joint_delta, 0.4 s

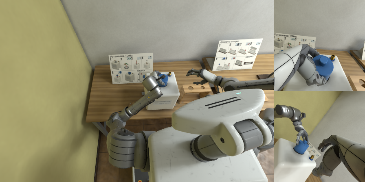R joints 86 88 -119 135 107 28 -27, 544 -223 359, 41 49 -77, 49 59 64, 69, tips 12 8 134, 26 94 135, 7 93 135, -11 43 71. L joints 29 19 -43 121 10 -80 91, 593 -24 310, 13 -64 -75, -97 -23 4, 72, tips 12 -8 134, 27 -96 135, 8 -96 135, -11 -89 131. Torso joints 794. Base. Camera 2 185 1088, 54 -1 -84, -6 -100 -2

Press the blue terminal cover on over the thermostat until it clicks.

R502503500504502499498501t500500500i500500500m500500500r500500500 L507498504509509480499485t503460493i497521499m499514498r500504500
